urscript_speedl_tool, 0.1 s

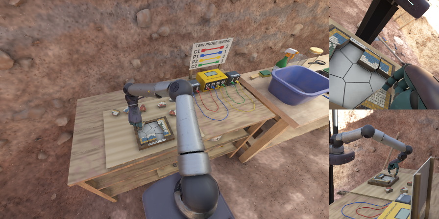R -157 711 491, 0 100 0, 23 0 -97, 29, tips 14 16 124, 15 74 125, 6 45 62, -10 43 56, -22 41 51. Base. Camera 783, 0 75 66, 100 0 0

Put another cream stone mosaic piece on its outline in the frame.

speedl(in_tool([-0.005, -0.005, 0.035, 0.00, 0.00, 0.00]), a=5)
rq_move(220)
set_thumb([0.000, 0.000, 0.000])
set_index([0.000, 0.000, 0.000])
set_middle([0.000, 0.000, 0.000])
set_ring([0.000, 0.000, 0.000])
set_little([0.000, 0.000, 0.000])
set_base([0.000, 0.000, 0.00])
